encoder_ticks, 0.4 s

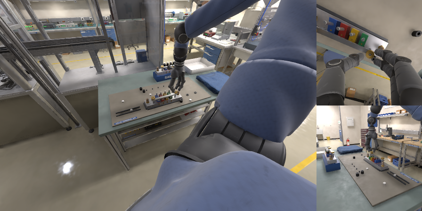R joints 3 129 -25 126 -51 20 -142, 448 -640 120, 0 0 -100, -8 -100 0, 27, tips 0 -26 177, 15 24 178, -15 24 178. Torso joints 596. Base. Head -48 44. Camera 107 -69 586, 48 -53 -70, -74 -67 0
2087,3517,1764,3484,1466,2277,434,27,0,-26,177,15,24,178,-15,24,178,596,0,0,2048,1501,2548

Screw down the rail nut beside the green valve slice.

2081,3509,1763,3488,1469,2260,433,27,0,-25,177,15,24,178,-15,24,178,596,0,0,2048,1502,2548
